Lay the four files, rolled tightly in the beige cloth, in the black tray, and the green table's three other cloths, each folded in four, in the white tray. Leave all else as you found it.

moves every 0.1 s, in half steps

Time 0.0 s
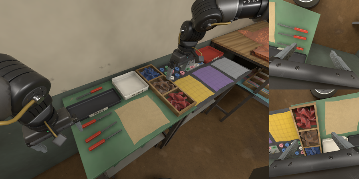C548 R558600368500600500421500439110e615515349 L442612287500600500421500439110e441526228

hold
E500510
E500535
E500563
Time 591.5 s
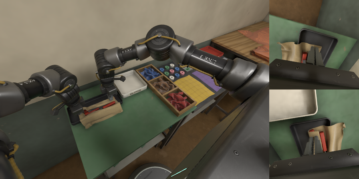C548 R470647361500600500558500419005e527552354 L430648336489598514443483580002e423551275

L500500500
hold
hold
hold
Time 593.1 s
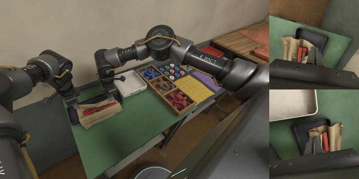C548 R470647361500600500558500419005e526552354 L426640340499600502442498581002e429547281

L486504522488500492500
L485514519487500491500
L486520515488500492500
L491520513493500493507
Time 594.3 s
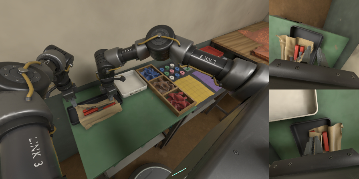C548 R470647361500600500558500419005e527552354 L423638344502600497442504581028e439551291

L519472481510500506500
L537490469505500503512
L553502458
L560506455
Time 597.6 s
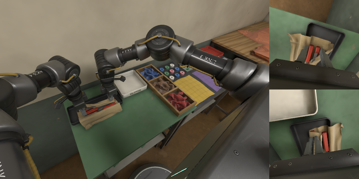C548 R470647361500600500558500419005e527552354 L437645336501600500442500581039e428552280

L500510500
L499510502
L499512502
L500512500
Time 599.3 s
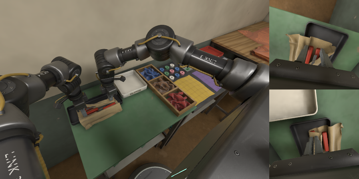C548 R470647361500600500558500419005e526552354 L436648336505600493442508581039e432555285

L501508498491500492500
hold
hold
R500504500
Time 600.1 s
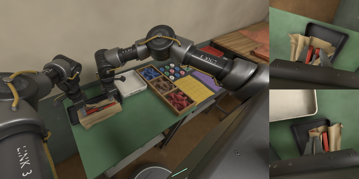C548 R470647361500600500558500419005e527552354 L436647336508599489443513581036e434555287

hold
L501510498498500499497
hold
L502510497497502498497
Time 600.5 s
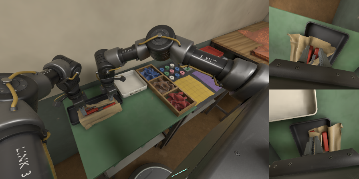C548 R470647361500600500558500419005e527552354 L436648336508599490442513581031e434556287

hold
L500510496498500499497
L499510497
L499510497498500499497
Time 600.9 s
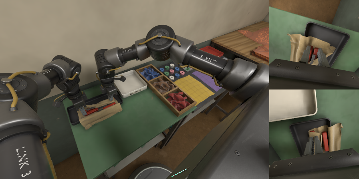C548 R470647361500600500558500419005e527552354 L436648336508599490443513581025e434556287

hold
L502508497497500501497
hold
L501508498498502499497
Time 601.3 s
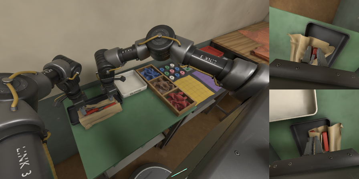C548 R470647361500600500558500419005e527552354 L436648336508599489442513581019e434556287

hold
L501508498498500499497
hold
L501508498498500499497
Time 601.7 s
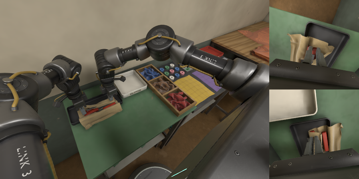C548 R470647361500600500558500419005e527552354 L436648336508599489443513581014e434556287

hold
L501508498498500499497
hold
L501506498499502502497
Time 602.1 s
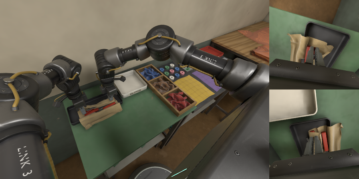C548 R470647361500600500558500419005e527552354 L436648336509599489443514581006e434556287

hold
L501506498498500499500
hold
hold
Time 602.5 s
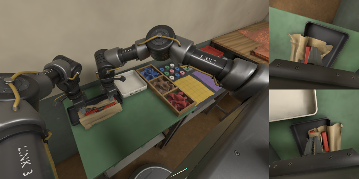C548 R470647361500600500558500419005e526552354 L437648336508599489443514581000e435556287

hold
hold
hold
hold
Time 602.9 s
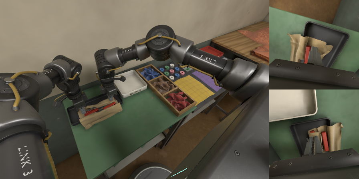C548 R470647361500600500558500419005e527552354 L437648336508599489443514581000e435556287

hold
hold
hold
hold
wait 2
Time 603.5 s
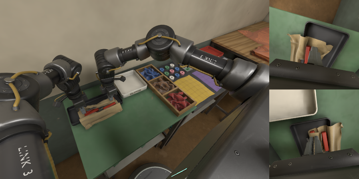C548 R470647361500600500558500419005e527552354 L437648336508599489443514581000e435556287

hold
hold
hold
hold
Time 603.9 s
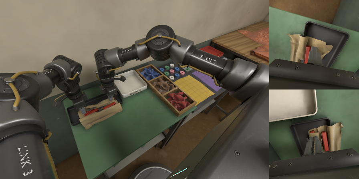C548 R470647361500600500558500419005e527552354 L437648336508599489443514581000e435556287

hold
hold
hold
hold
hold
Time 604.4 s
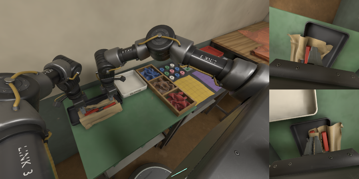C548 R470647361500600500558500419005e527552354 L437648336508599489443514581000e435556287

hold
hold
hold
hold
hold
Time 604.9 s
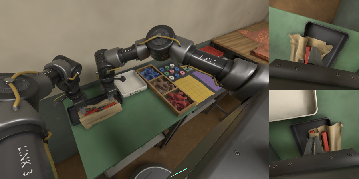C548 R470647361500600500558500419005e527552354 L437648336508599489443514581000e435556287

hold
hold
L498506499
L496506495
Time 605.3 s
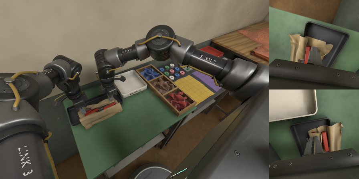C548 R470647361500600500558500419005e527552354 L437648336508599489443514581000e435556287

L491506492
L488506490
L488506490
L488504490
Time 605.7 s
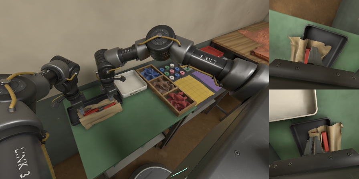C548 R470647361500600500558500419005e527553354 L435648335509599489443514581000e433556286

L489504491
R500504500 L489506491
L488506490
L488504490
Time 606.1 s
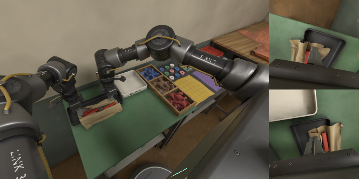C548 R470647361500600500558500419005e527553354 L433648333509599489443514581000e432556284

L488504490
R499504502 L488506490
L487506491
hold
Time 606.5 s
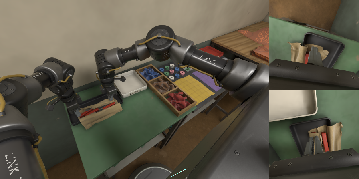C548 R470647361500600500558500419005e526553354 L431648331509599489443514581000e430556283

hold
hold
hold
hold
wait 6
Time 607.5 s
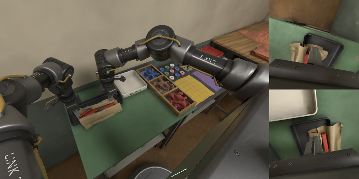C548 R470647361500600500558500419005e526553354 L430648331509599489443514581000e430556283

hold
hold
hold
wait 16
R500498500500500500505 L498498499501500503508
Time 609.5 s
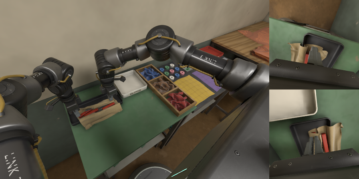C548 R470647361500600500558500419005e526553354 L430648331509599489443514581000e430556283

R499490502500500500516 L498488499502500504520
R499476502 L500472500506498506500
R498460499503500499540 L502456504507500507540
R496442495 L510438514512502510540
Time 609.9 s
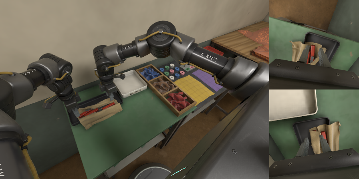C548 R469641361500600501558500419042e527549354 L430641332504600493443508582038e428551280

R493432493 L517434522517502511529
R493452496 L511454516512502508500
L503484507
hold
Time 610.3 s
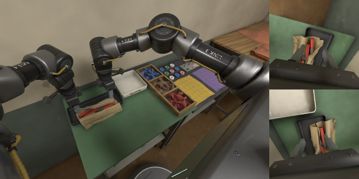C548 R468633360500600501558501419060e527543352 L432633335500600500443500582060e426545277

hold
hold
hold
R501498498 L502498497
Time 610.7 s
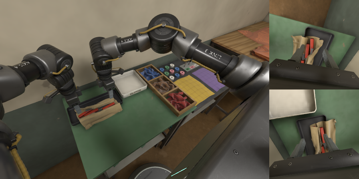C548 R468634360500600501558500419060e527543352 L432634335500600500443500582060e426545277

R501498498
hold
hold
hold
R504508493499502502481 L493510507500502500486
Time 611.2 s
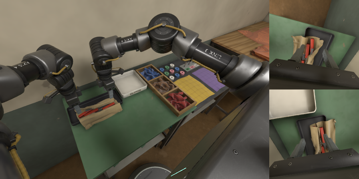C548 R468633360500600501558500419060e527543352 L432634335500600500443500582060e426545277

R507516485499506502463 L484520514500504500472
R509526482498508499500 L475532520500504500500
R509530482498508499460 L470538521500504500482
R507530485500504500471 L478538517
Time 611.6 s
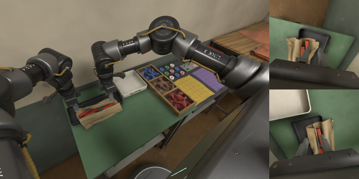C548 R470638357500600500554500416032e528546354 L428639338500600500446500584026e429550281

R505524489499502502500 L488534511
R504522493 L496528507
R502520497 L498524503
R500520500 L499524502e500508504
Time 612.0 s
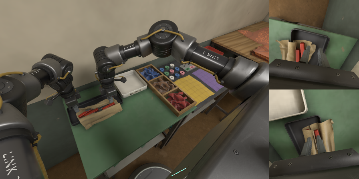C548 R471643355500600499553500415017e528550355 L426646340500600500446500584026e430554283

R500518500 L500522500
R500514500 L501518498
R500510500 L501514498
R500506500 L500508500
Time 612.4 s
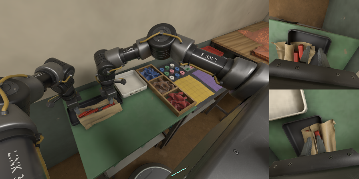C548 R470646355500600499553500415017e528552355 L426650340500600500446500584026e431556284

hold
hold
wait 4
L499500502
hold
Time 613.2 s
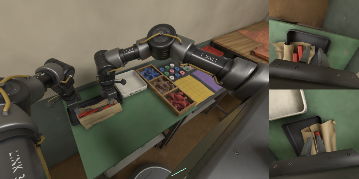C548 R470647355500600499553500415017e528552355 L426650340500600500446500584026e431557284

L500500500
hold
L500498500500500500491
R501500498503500502500
R500500500507500504500 L501500498500502500483
R500500500510500506500 L502500497
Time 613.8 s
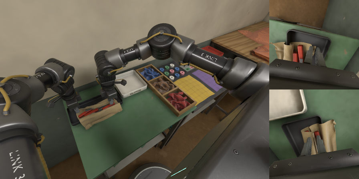C548 R471647355498600502553502415017e528552356 L426650340500600500447500585009e431556284

R500500500512500508500 L502500497500500500495
R500500500512500508500
R500500500508500505500
L503500499
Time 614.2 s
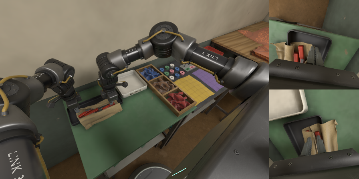C548 R471647355493599509553511416017e530551357 L426650340500600500447500585002e431556284

R500500500502500501500
hold
hold
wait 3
R500502500
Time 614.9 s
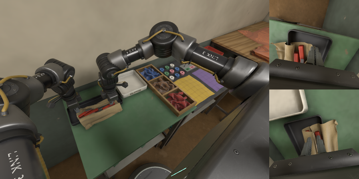C548 R470647355493599510553512416017e530551357 L426650340500600500447500585002e431556284

hold
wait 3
R500502500
hold
R500502500
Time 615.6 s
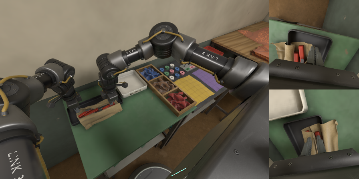C548 R470647355493599510553512416017e529551357 L426650340500600500447500585002e431556284

hold
R502502501
R501502503500500500496
R499502502
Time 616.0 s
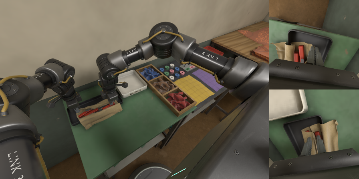C548 R470648355493599510553512416017e530551357 L426650340500600500447500585002e431556284

R499502502500500500492
R499502502
R499502502500500500495
R499502502500500500495
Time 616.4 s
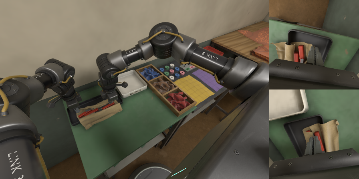C548 R470648356493599510553512416002e529551357 L426650340500600500447500585002e431556284

R499502502
hold
R499500502
hold
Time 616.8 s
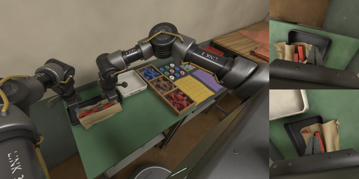C548 R470648356493599510553512416002e529552357 L426650340500600500447500585002e431556284

hold
R500502500
hold
hold
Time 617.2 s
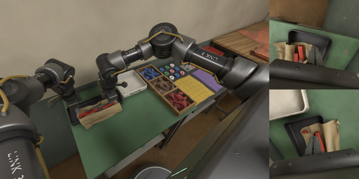C548 R470648356493599510553512416002e529552357 L426650340500600500447500585002e431556284

R502496501498500499500 L498494499
R501488503497500498500 L498488499502502501500
R498478503497500498500 L500484500
R498472503497500498500 L500482500
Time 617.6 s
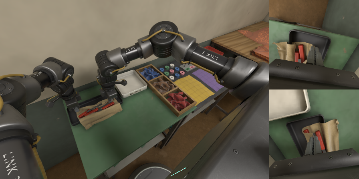C548 R469645357494600508553510416002e529550357 L426648340499600501447499585002e430555283

R497474505495500497500 L498482499
R497478508495500497500 L497486501500498500500
R495480511495498497500 L497488501
R493480515495498497500 L497488501498498499500
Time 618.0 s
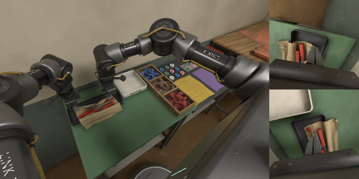C548 R469640359496600504554505416002e529548356 L425645340500600501447499584002e430553282

R492486516498498496500 L497490501
R493490515498498496500 L498494503500498500500
R490494515497500498500 L496496502
R489496517497500498500 L495498504
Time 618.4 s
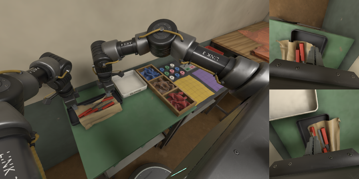C548 R467638362498600502555502416002e526548353 L425644340500600500446500584002e430552283

R488500519498500496500 L494498506
R488500519497500498500 L494498506
R486502517498500499500 L494500506
R485504519 L493500507
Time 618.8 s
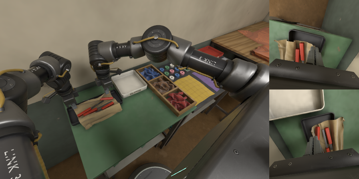C548 R464638366500600500555500416002e522551348 L424644342500600500446500584002e431553284

R485510519 L493502507
R486514517 L492504509
R489514514 L493504507
R491510511 L496502507
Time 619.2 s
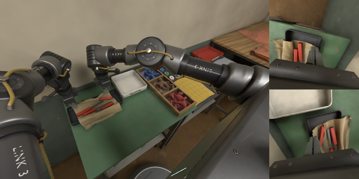C548 R461641369500600500555500416002e518557342 L422644343500600500445500584002e433554286

R496504507 L498500503
R499502502
hold
hold
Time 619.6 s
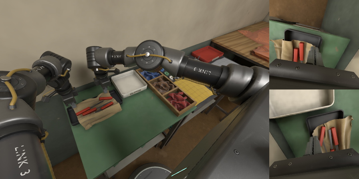C548 R461641370500600500555500416002e517558340 L422644344500600500446500584002e434554286

hold
hold
L500500500
hold
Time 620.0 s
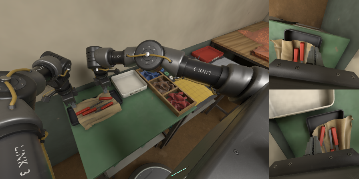C548 R461641370500600500555500416002e517558340 L422644344500600500446500584002e434554286

hold
hold
hold
hold
hold
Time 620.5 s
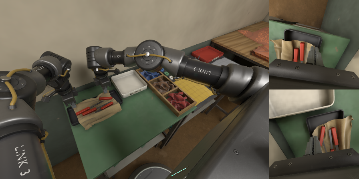C548 R461641370500600500555500416002e517558340 L422644344500600500446500584002e434554286

hold
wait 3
R500500500500500500506
R500500500500500500511
hold
